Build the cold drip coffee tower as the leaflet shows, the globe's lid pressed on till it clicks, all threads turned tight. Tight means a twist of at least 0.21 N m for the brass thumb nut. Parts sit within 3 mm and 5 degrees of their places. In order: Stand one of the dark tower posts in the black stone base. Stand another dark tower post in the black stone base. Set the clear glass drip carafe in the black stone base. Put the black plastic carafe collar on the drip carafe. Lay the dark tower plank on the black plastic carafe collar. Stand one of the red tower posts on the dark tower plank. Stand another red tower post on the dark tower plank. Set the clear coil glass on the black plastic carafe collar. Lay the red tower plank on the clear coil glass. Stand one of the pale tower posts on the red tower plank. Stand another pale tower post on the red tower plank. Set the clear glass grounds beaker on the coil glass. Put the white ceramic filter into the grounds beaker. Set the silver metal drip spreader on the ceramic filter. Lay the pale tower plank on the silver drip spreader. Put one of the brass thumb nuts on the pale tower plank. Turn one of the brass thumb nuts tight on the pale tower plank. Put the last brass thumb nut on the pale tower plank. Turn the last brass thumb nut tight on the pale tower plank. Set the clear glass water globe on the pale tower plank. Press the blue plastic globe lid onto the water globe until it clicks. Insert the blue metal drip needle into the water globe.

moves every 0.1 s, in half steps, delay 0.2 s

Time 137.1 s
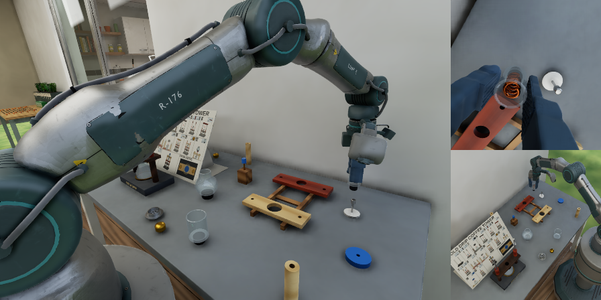C520 R590586400500600500464500407032e514488351

hold
R480488503
R458478510500498500500
R431462520500496500500
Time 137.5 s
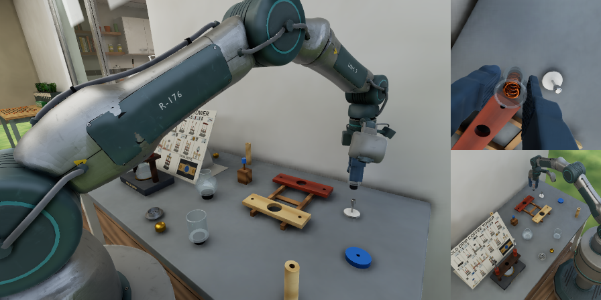C520 R590586400500600500464500407032e514488351

R411456525500496500500
R399450529500496500500
R395450530500494502500
R396448532500494502500
